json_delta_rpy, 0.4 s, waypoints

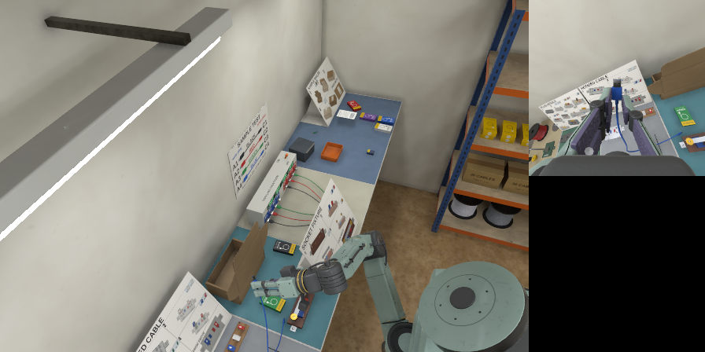R 678 73 485, 84 14 -52, -13 -88 -45, 15. Base. Camera 359 557 1517, 34 -63 -70, -91 -41 -8

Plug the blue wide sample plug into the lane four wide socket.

{"arm": {"position": {"x": 9.8, "y": -58.2, "z": 120.2}, "rotation": {"roll": -10.0, "pitch": -24.9, "yaw": -0.8}, "grip": 0.00}, "base": {"forward": 0.0, "left": -0.1, "turn_left": 0.0}}
